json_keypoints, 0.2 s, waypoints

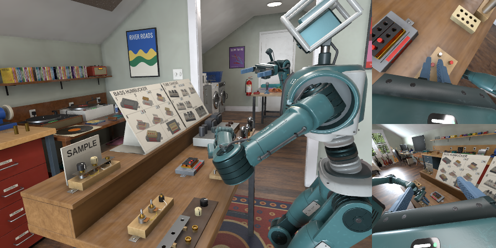R 314 -231 414, 64 75 -13, 76 -63 13, 110. L 409 21 41, 26 -56 -79, -90 -43 0, 16. Base. Camera 127 990 458, 40 -89 -23, -92 -40 -5
{"right": {"points": [236.6, -321.2, 429.6, 264.3, -189.8, 405.5, 363.7, -271.9, 422.2]}, "left": {"points": [376.9, 88.3, 135.5, 392.5, 13.4, 41.3, 424.8, 28.9, 41.2]}, "base": [0.0, 0.0, 0.000]}

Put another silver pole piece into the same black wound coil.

{"right": {"points": [236.7, -321.2, 429.5, 264.3, -189.8, 405.4, 363.7, -271.9, 422.2]}, "left": {"points": [377.5, 88.3, 133.7, 393.1, 13.3, 39.6, 425.5, 28.8, 39.5]}, "base": [-0.1, -0.1, 0.000]}
